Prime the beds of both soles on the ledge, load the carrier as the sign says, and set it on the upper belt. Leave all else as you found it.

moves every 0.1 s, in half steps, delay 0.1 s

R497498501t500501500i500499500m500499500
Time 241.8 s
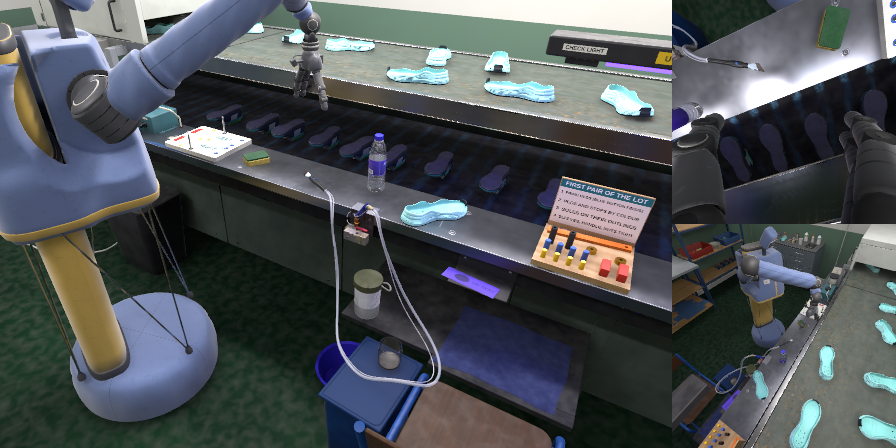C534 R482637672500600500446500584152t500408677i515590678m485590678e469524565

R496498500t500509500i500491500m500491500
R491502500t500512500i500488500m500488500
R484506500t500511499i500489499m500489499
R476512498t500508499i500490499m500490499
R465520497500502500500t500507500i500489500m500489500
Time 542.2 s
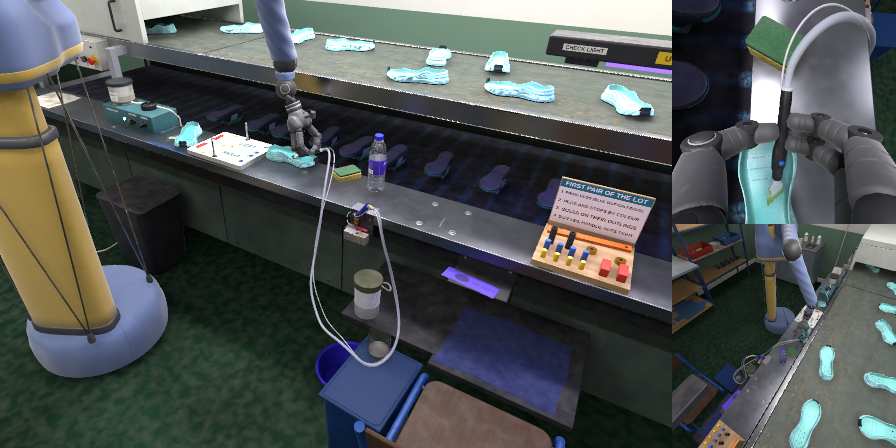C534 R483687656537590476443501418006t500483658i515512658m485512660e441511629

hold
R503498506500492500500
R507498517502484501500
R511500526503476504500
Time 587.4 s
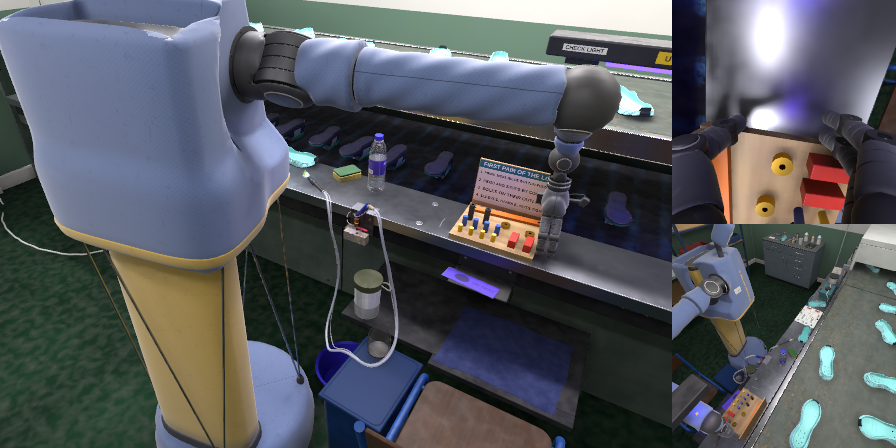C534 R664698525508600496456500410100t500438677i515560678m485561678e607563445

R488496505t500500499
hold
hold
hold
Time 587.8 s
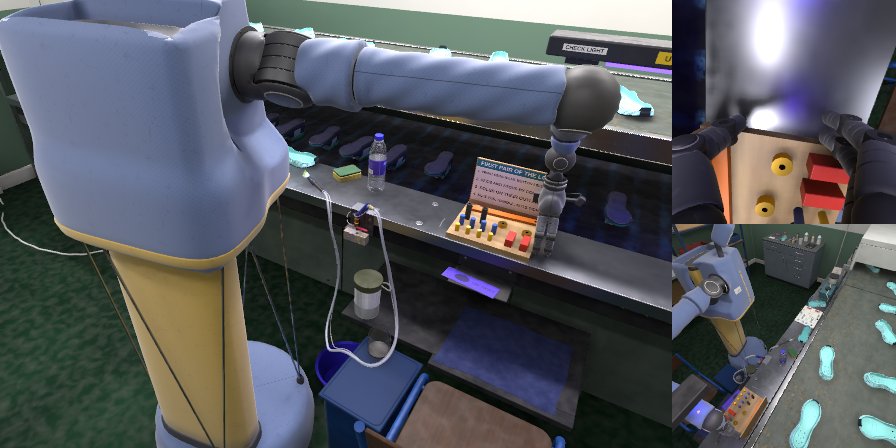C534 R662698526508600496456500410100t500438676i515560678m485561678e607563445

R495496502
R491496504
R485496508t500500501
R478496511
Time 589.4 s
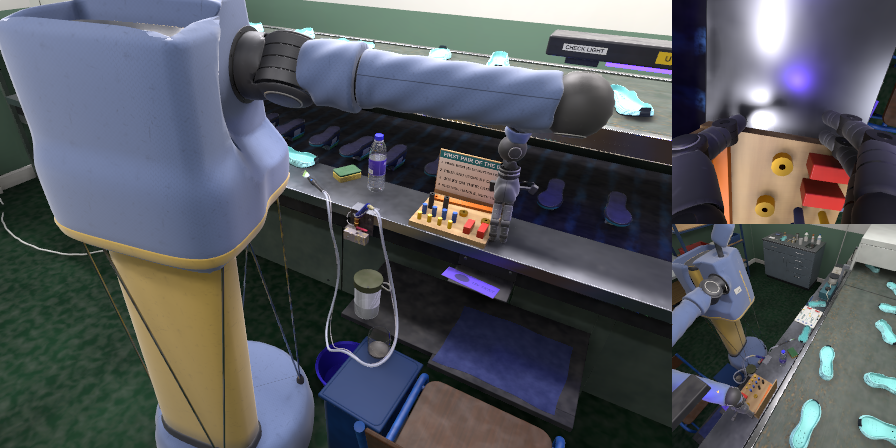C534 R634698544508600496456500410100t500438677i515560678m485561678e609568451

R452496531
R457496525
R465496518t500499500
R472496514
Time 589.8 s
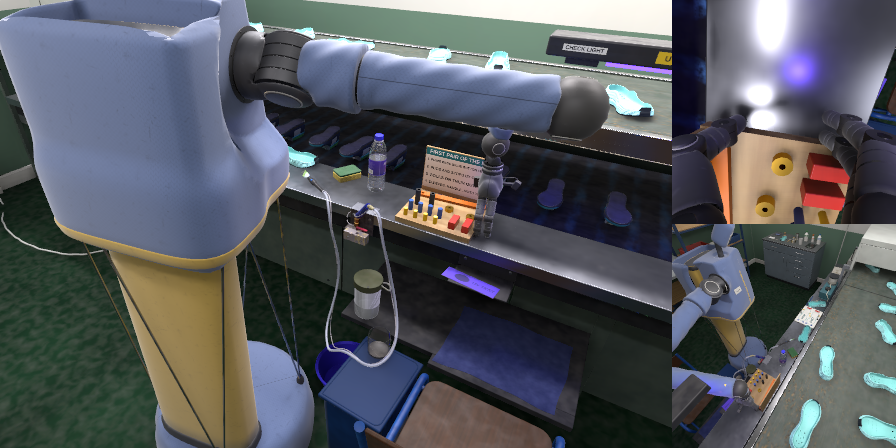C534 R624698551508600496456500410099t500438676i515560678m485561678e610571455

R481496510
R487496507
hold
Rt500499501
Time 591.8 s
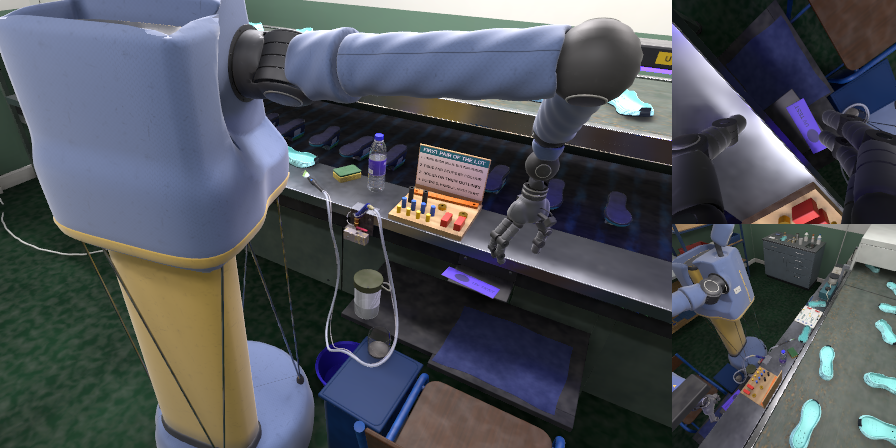C534 R630689495500600499403500478100t500438677i515560678m485560678e590540416

R496514373500548500500e456472451
R495518375500546500500e459480455
R495520375500546500500e459482457
R495520375500546500500e462490461
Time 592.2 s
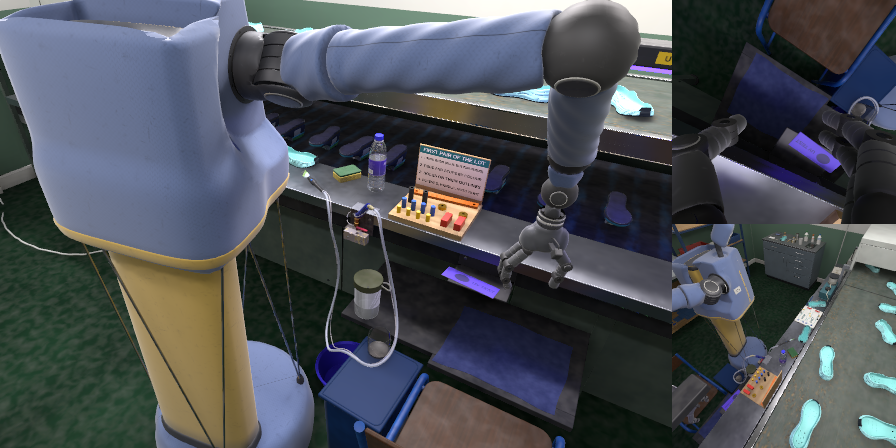C534 R629693468500600500401500513100t500438677i515560678m485560678e579533404

R495520375500544500500e464496462
R496518377500544500500e464502462
R497520376498546499500e468506467
R498520378498546499500e470512468
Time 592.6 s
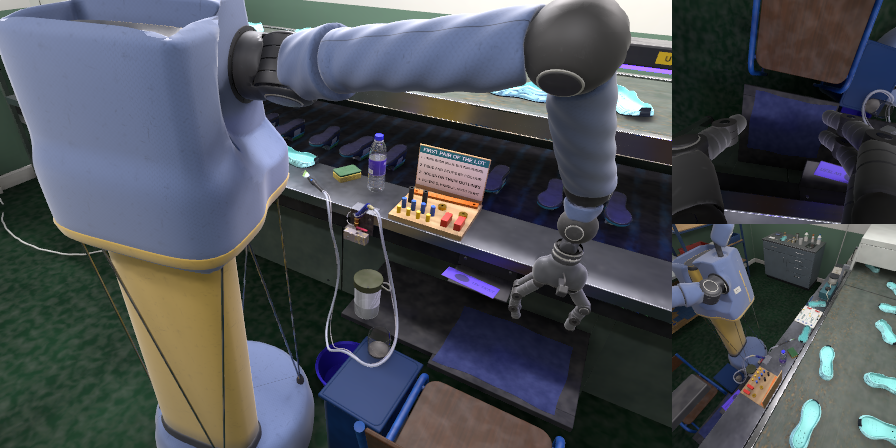C534 R628697441500600500411500545100t500438677i515560678m485560678e570530395

R496518386500542500500e474514472
R496514398500538500500e476518473
R497510417498530499500e482520479
R499508436498524499500
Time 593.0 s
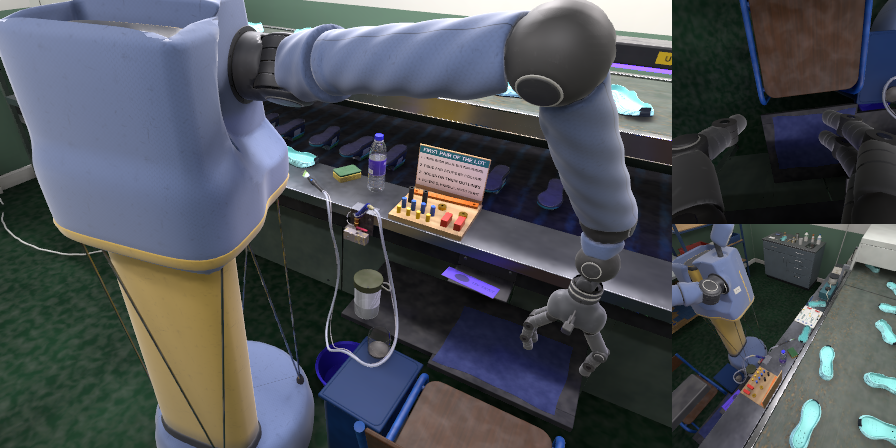C534 R628702417500600501429499571100t500438677i515560678m485560678e562531388

R498506458497516501500
R498502474499510502500
R499500493500504500500
hold
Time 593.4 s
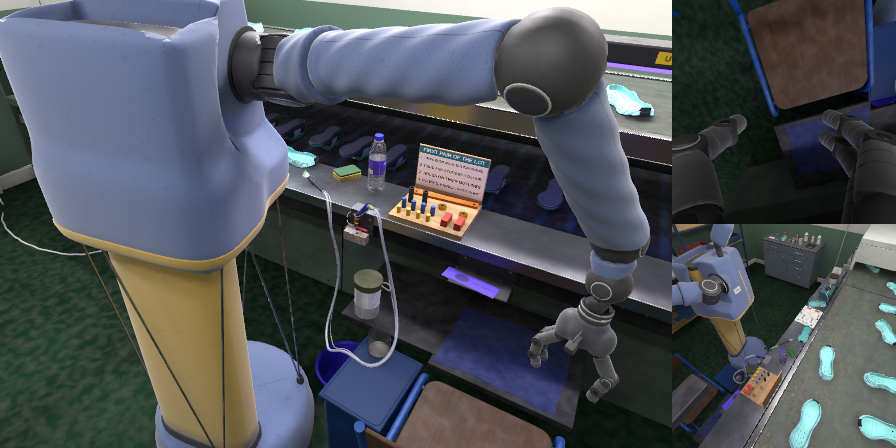C534 R627704406499600500439499580100t500438677i515560678m485560678e559533385

R499496502
hold
hold
hold
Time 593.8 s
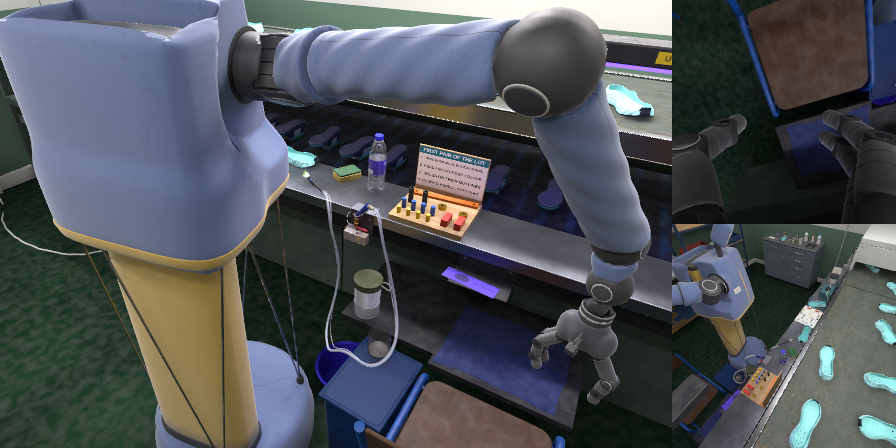C534 R627704406500600500440499580100t500438677i515560678m485560678e559533385

R500498504
R501498507
hold
hold
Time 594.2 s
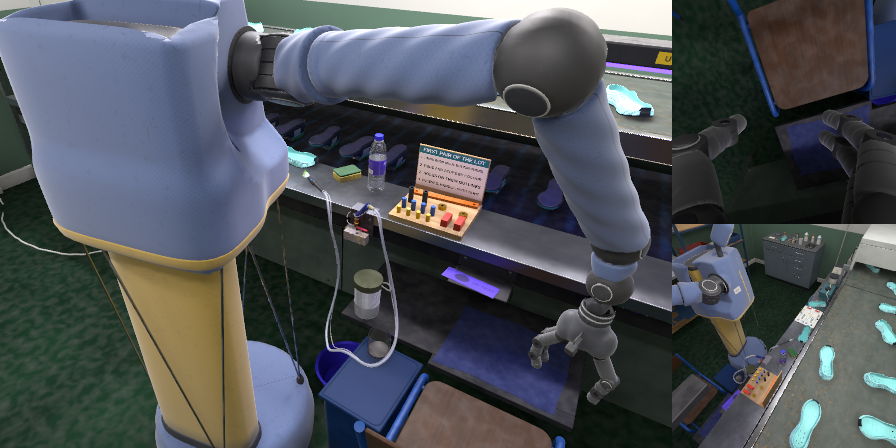C534 R627704406500600500440499580100t500438677i515560678m485560678e559533385

R499496502
B501502500
B503508500
B505516501
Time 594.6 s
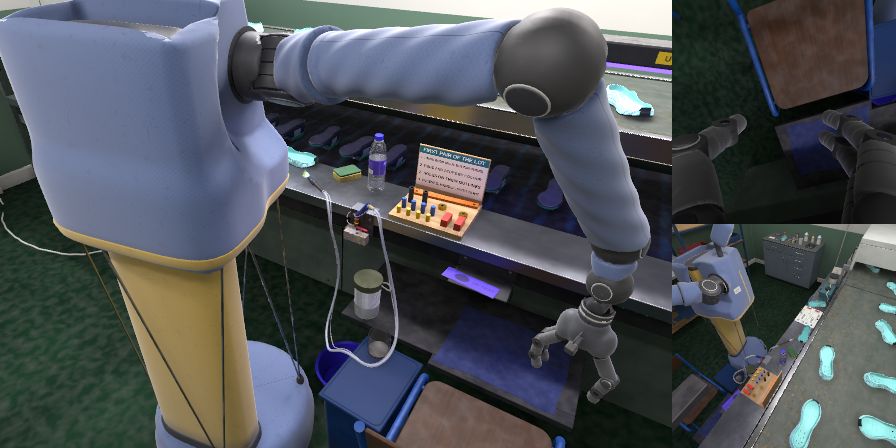C534 R628704406500600500440499580100t500438677i515560678m485560678e559533385

B508525502
B511533502
B514540502
B516547503
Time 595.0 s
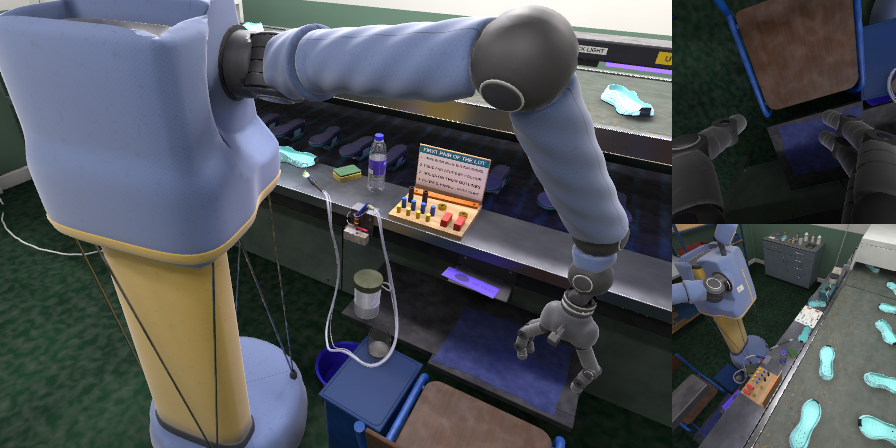C534 R620704414500600500439499580100t500438677i515560678m485560678e551533392

B518553504
B520558504
B521563504
B522566504
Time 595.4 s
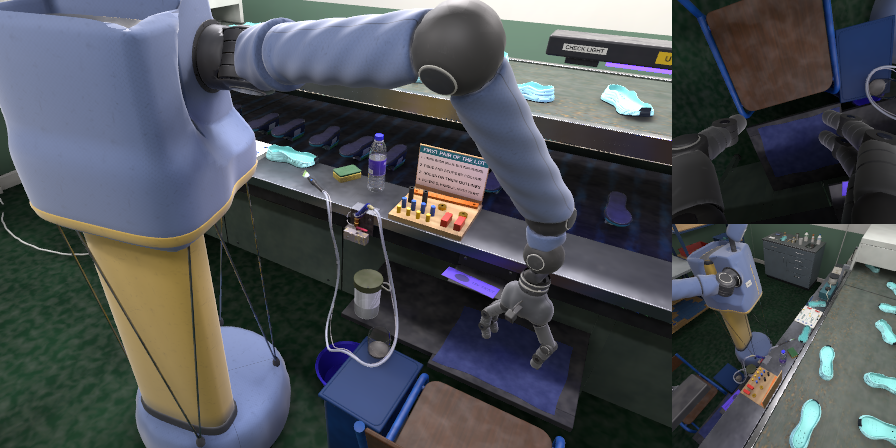C534 R603704431500600501439499579100t500438677i515560678m485560678e535533408

B523568504
B524568504
B523569504
B523568504
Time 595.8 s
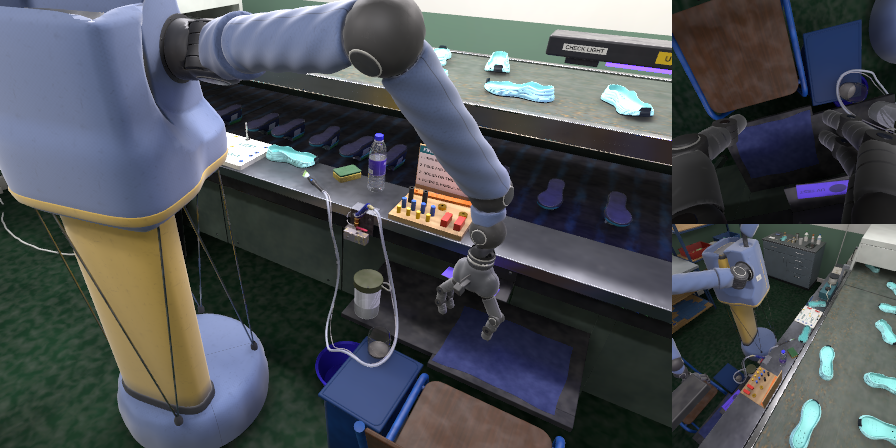C534 R580704452500600500438499578100t500438677i515560678m485560678e513533429

B522565504
B521562504
B519558504
B518553504
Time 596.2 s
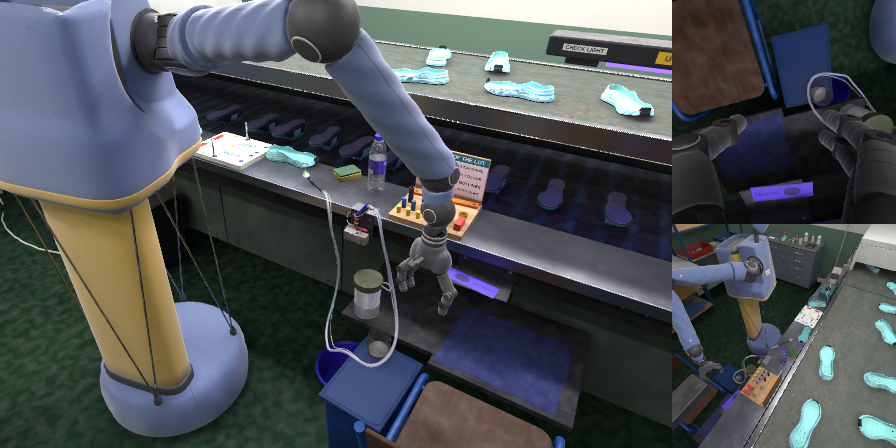C534 R558704472500600500437500578100t500438677i515560678m485560678e491533448

B516546503
B514540502
B511532502
B508524502
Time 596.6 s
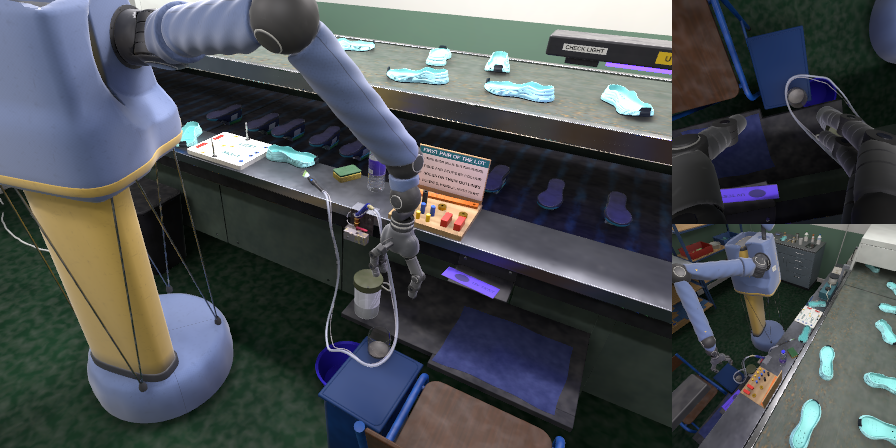C534 R542704487500600500436500577100t500438677i515560678m485560678e475533463

R500498500 B505516501
B503508500
hold
hold
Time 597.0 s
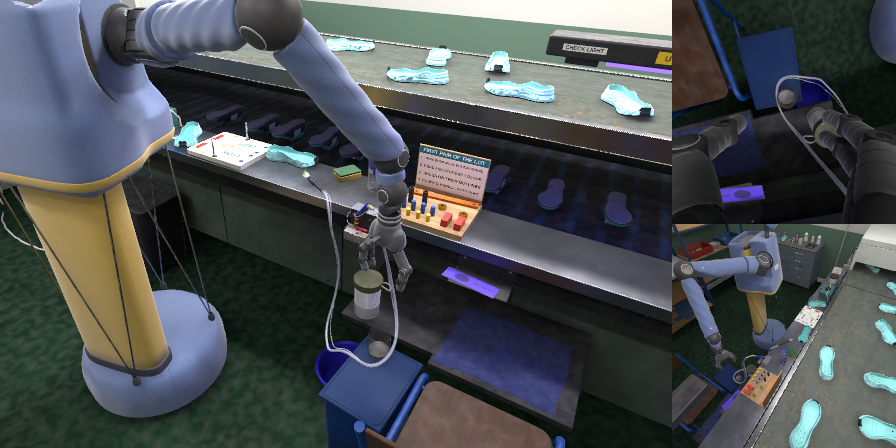C534 R536704493500600500436500577100t500438677i515560678m485560678e470534468

hold
hold
R498504504t500502500i500498500m500498500
R500522504t500503500m500497500
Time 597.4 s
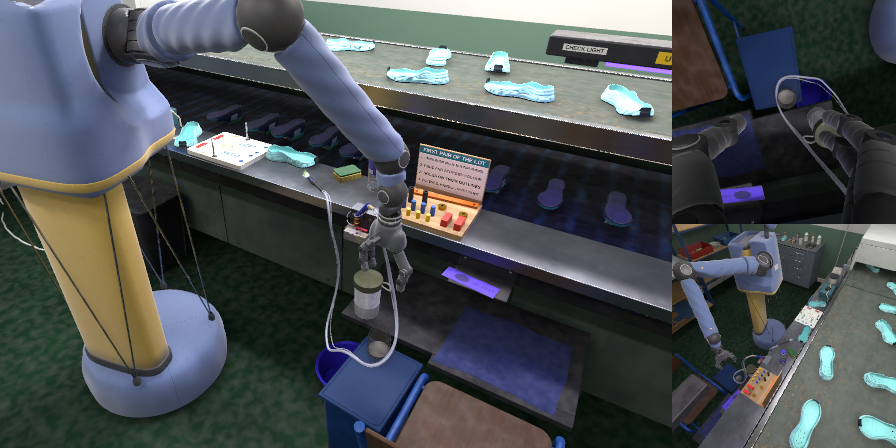C534 R537704493500600500436499577100t500438677i515560678m485560678e469533468

R502546508500498500500t500513500i500490500m500490500
R501564510500496500500t500502500i500498500m500498500
R502574513t500510499i500491500m500491500e541560525
R501578510498498499500t500496500i500503500m500502500e542564527
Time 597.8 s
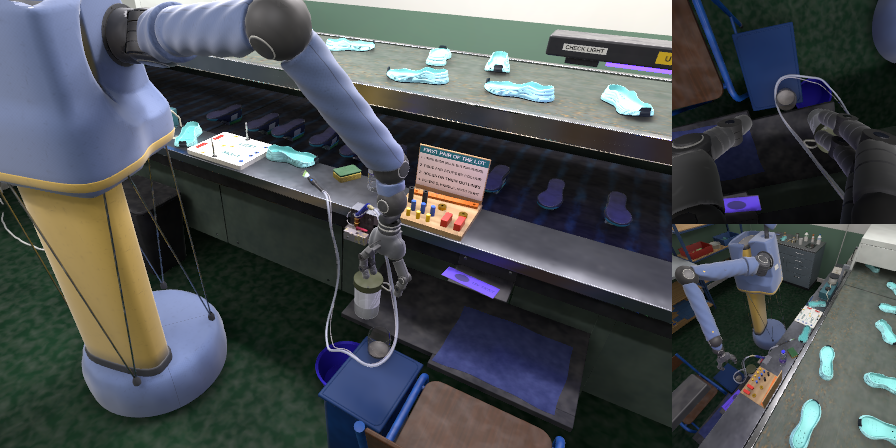C534 R537713494499600501435499576086t500446677i515554678m485554678e474539471

R501580510498496499500t500496500i500503500m500503500e541568529
R501580510
R503578511499496497500
R503572511
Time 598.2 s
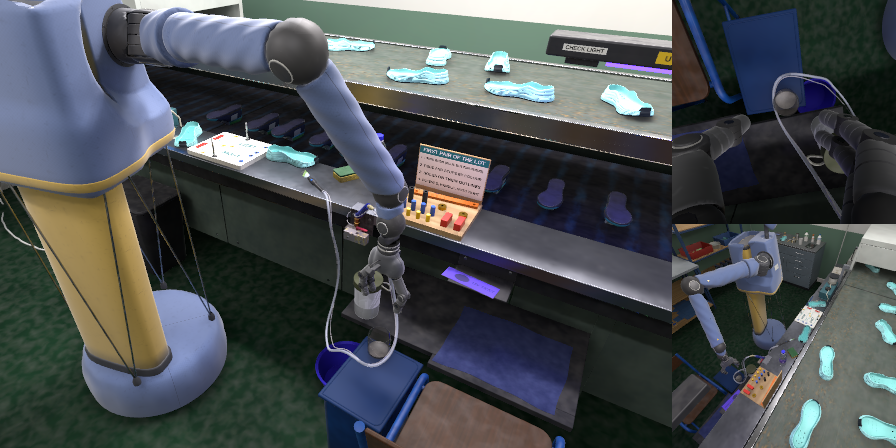C534 R538731495499600500433499574091t500443677i515556678m485556678e481552476

R501548507
R501520503
R497506501
R497504501500498500500
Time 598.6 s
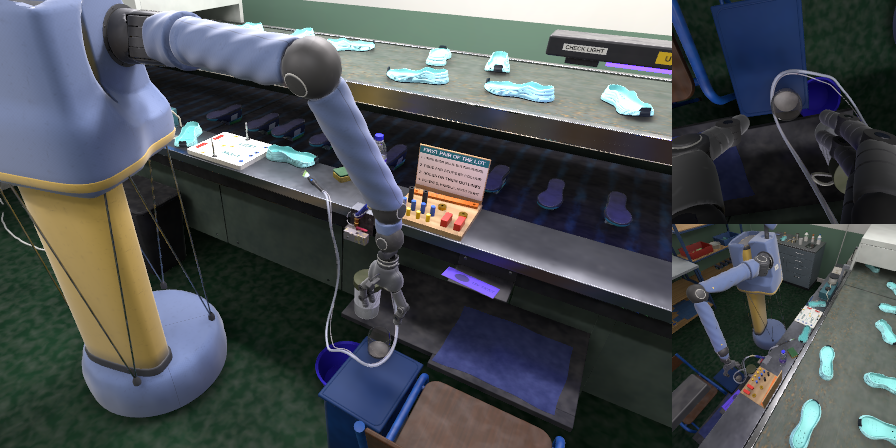C534 R539743497500600500432500574092t500442677i515556678m485556678e487559481

R499506502e509518509
R501508503e509518509
R499508502e509518509
R499506502e509516509
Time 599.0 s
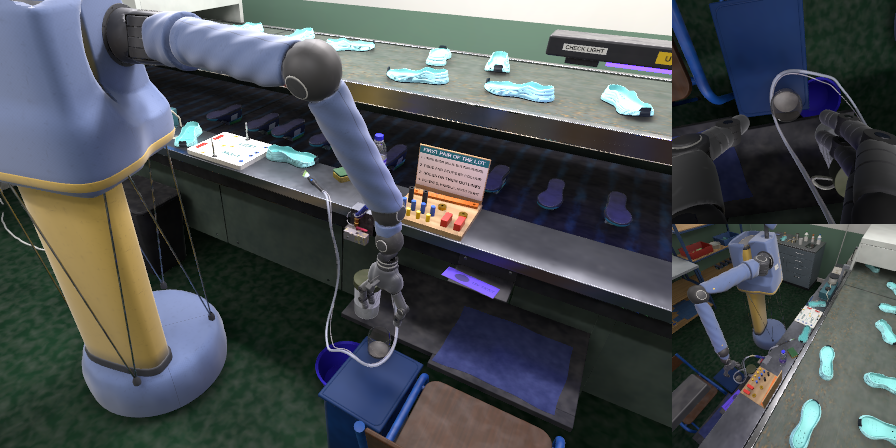C534 R539745497500600500432500573092t500442677i515556678m485556678e487561481

R499504502
R500506504
R508502502499500497500e492530489
R516498500498500495500
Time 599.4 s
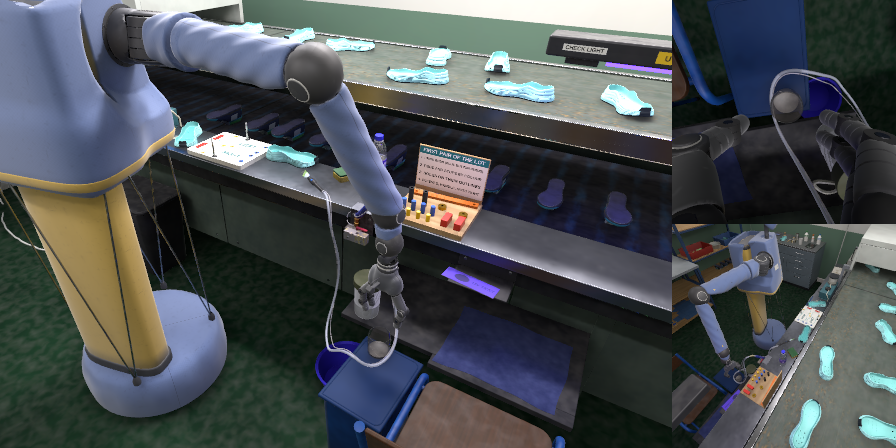C534 R539747497500600500432500573092t500442677i515556678m485556678e488562482

R511498497e448566445
R502504501e427592429
R486518504501500503500e418618428
R482532508500498504500e434620453
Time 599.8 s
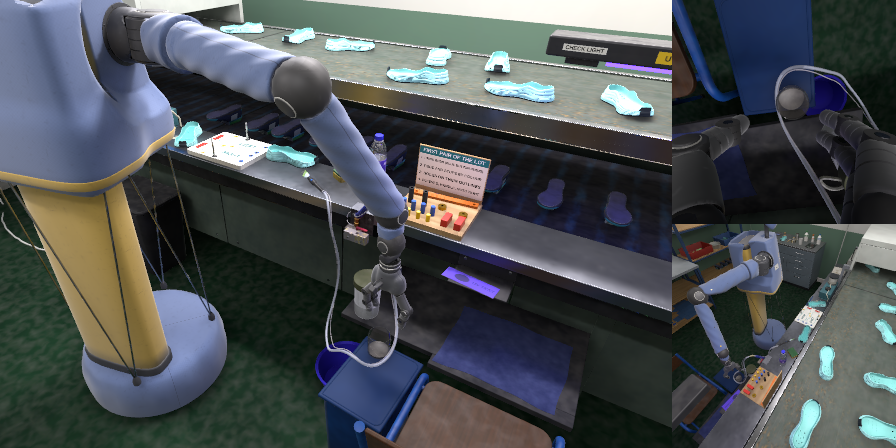C534 R541747496503600499432502573092t500442677i515556678m485556678e480570473

R489538508e459604480
R498536508e480580498
R502520505e493550505
R498510504500500500500e497530505
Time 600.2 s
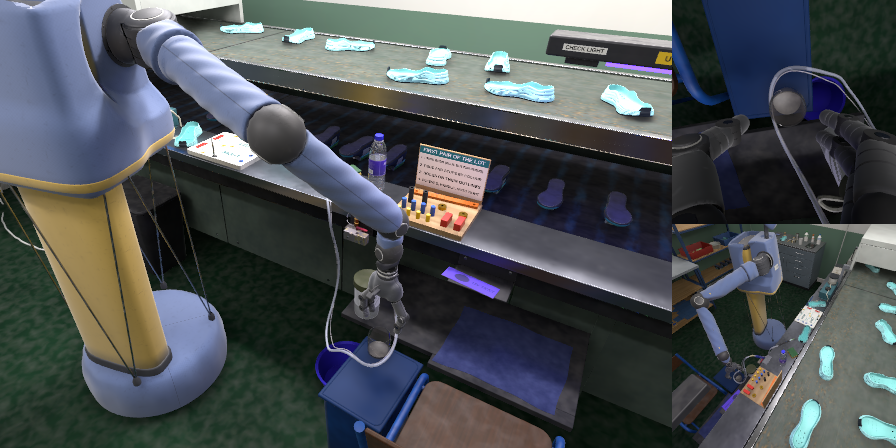C534 R539755498500600500431500572092t500442677i515556678m485556678e469589466

Re501518507
hold
hold
hold
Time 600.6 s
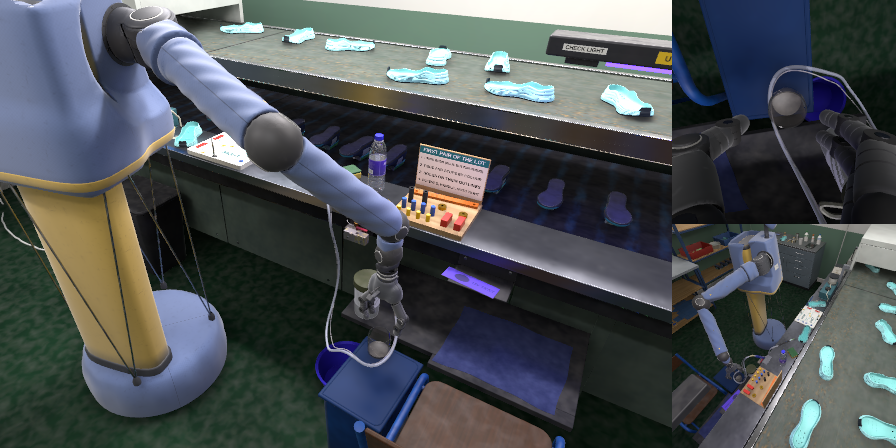C534 R539756498500600500431500572092t500442677i515556678m485556678e468592466

hold
R497508501
R495520502e498538508
R495532502e482564504
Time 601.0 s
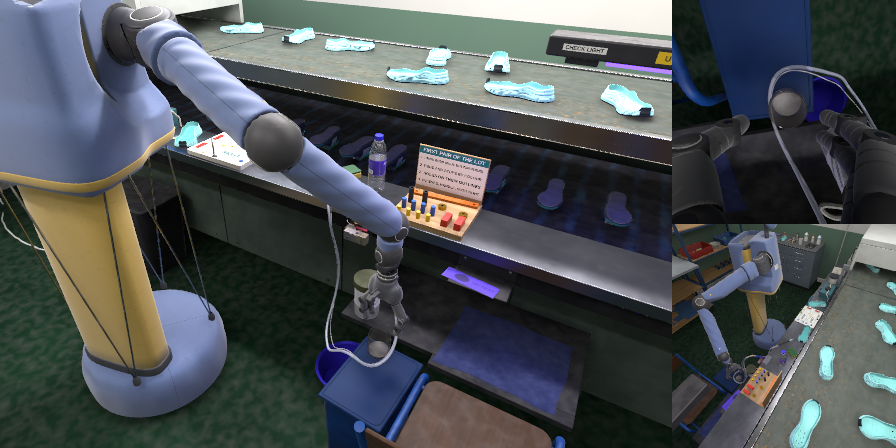C534 R539757498500600500431500572092t500442677i515556678m485556678e468593466

R495538502e473580504
R495542502e472586510
R495542504e474582513
R496542503e479578518
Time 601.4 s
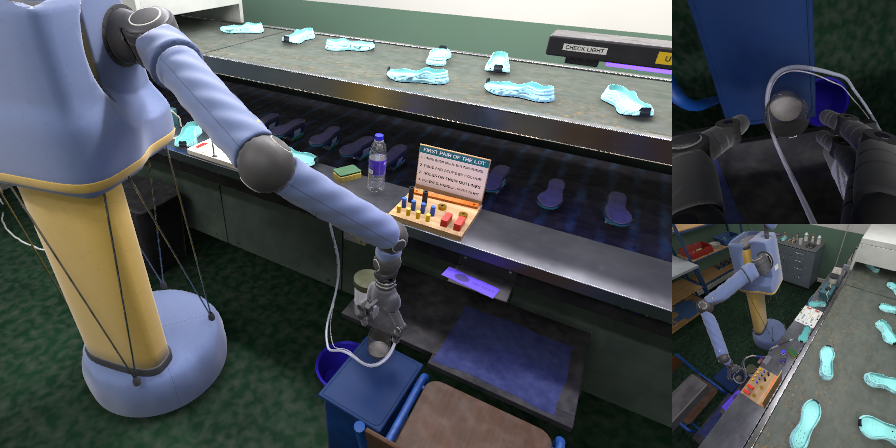C534 R538766498500600500431500572092t500442677i515556678m485556678e462607466

R497540501e482570520
R499530502e489554521
R497520501e495538518
Re502522513
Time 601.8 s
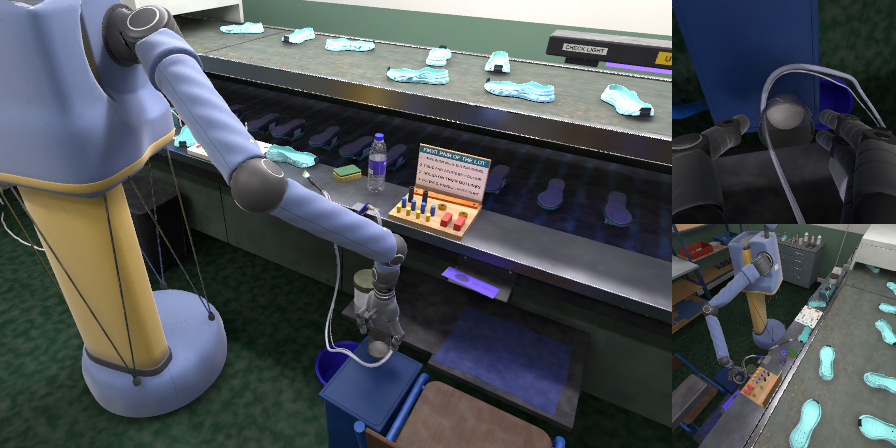C534 R537774498500600500431500572092t500442677i515556678m485556678e457620468

R499500502
hold
hold
hold
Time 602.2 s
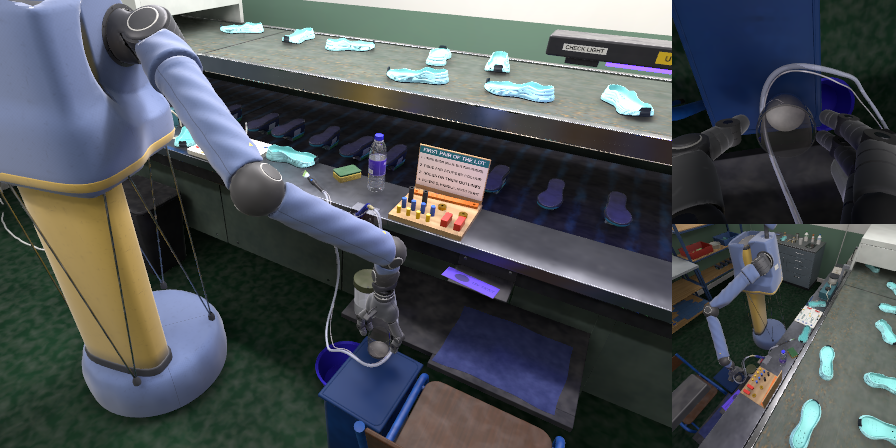C534 R537776498500600500431500572092t500442677i515556678m485556678e457622469

Rt500508500i500492500m500492500
Rt500512500i500488500m500488500
Rt500511500i500488500m500488500
Rt500511500i500488500m500488500
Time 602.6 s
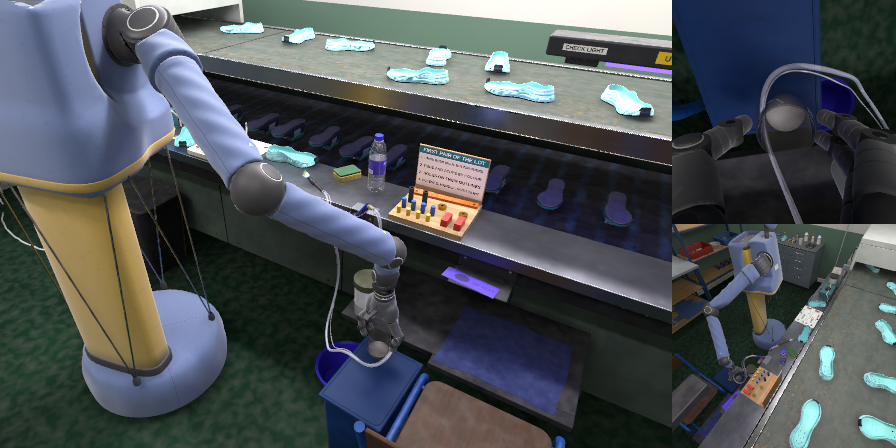C534 R537776498500600500431500572079t500448677i515550678m485550678e456622469

Rt500503500i500499500m500499500
Rt500503499i500499499m500499499
Rt500504499i500498499m500498499
hold
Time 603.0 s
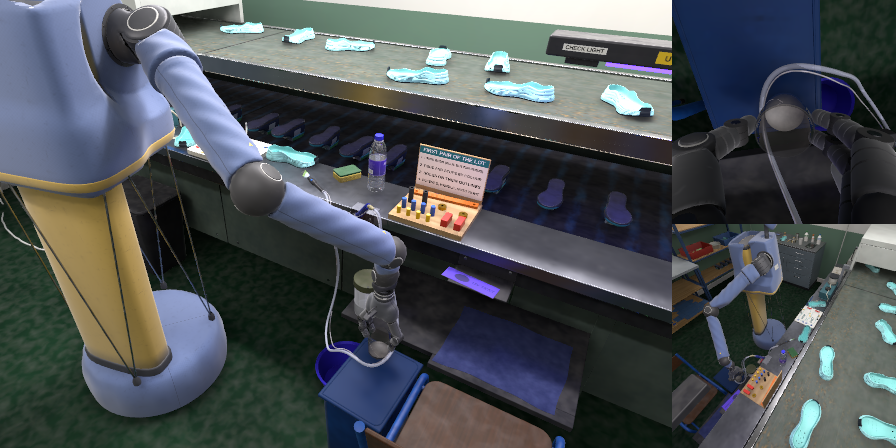C534 R537776498500600500431500572070t500453677i515546678m485546678e456622469

Rt500505499i500495500m500495500
hold
hold
R500494500e500516509
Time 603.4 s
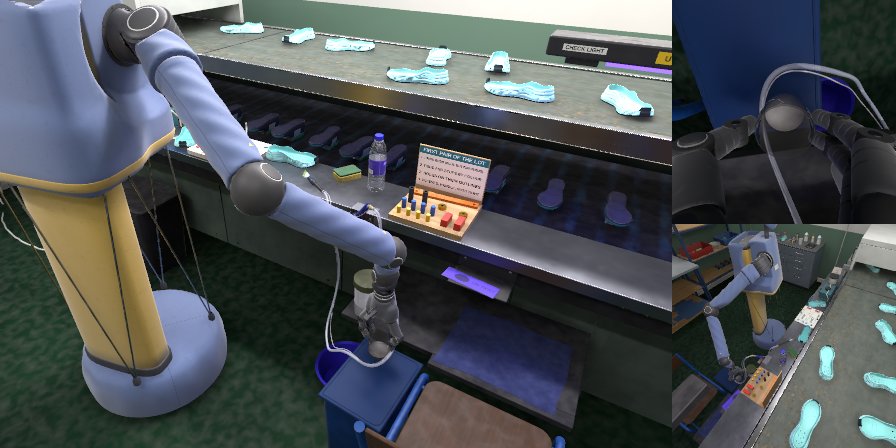C534 R537776498500600500431500572069t500453677i515545678m485545678e456622469

R501494498e495520509
R504494493e495522509
R508494489e499522511
R510496485e505516512
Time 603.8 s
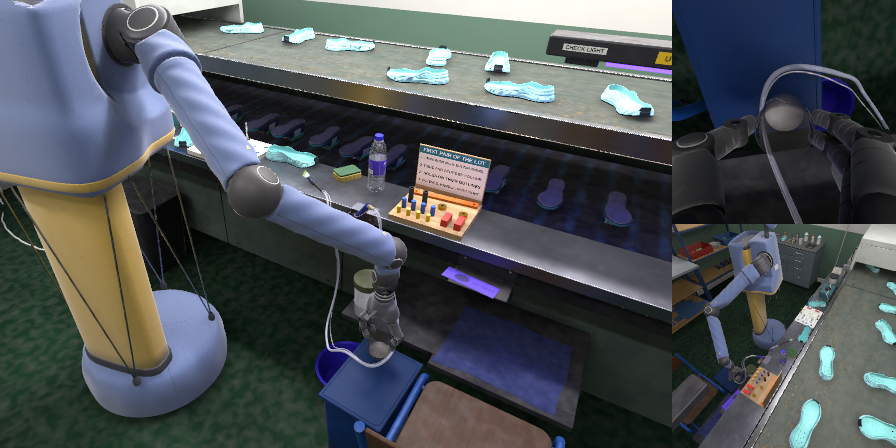C534 R538775497500600500431500572069t500453676i515545678m485545678e455624469

R515496481e510512515
R516496479e510512515
R517496477e508516515
R514496478e505520516
